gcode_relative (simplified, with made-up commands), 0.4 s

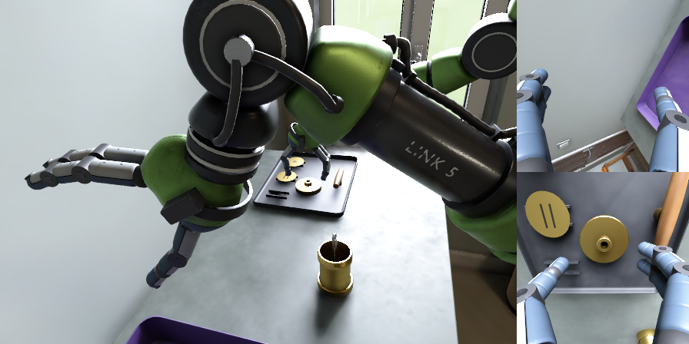R 667 -301 66, 1 0 -100, -100 -8 -1, 86, tips 0 -52 146, 12 51 147, -12 51 147. L 684 341 394, 87 18 -46, -45 -9 -89, 126, tips 0 75 145, 12 -74 147, -12 -74 147. Base. Camera 429 525 598, 37 -78 -51, -93 -36 -12

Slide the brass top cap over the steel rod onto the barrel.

T1 G91 G1 X-0.7 Y-1.8 Z0.4 A0.2 B0.3 C-0.2 S86.3
T2 G91 G1 X-0.4 Y-0.3 Z0.3
